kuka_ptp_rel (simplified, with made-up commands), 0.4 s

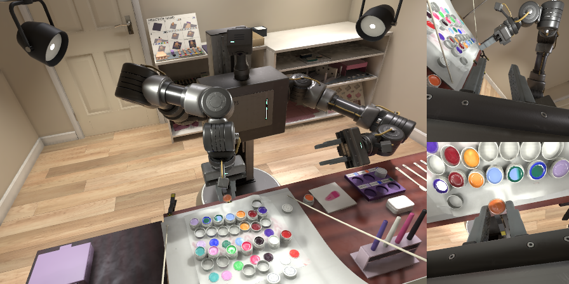R joints 134 26 -121 100 -72 38 -18, 516 -224 69, -1 3 -100, -4 -100 -3, 26. L joints 69 40 -49 103 -36 32 124, 536 62 151, -3 -100 0, -71 2 71, 37. Torso joints 403. Base. Camera 1029 -355 623, -81 17 -57, 26 96 -8

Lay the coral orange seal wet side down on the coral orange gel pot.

R: PTP_REL {A1 -6.01, A2 5.80, A3 10.28, A4 -6.60, A5 7.97, A6 11.71, A7 12.46}
R: GRIP(23.1)
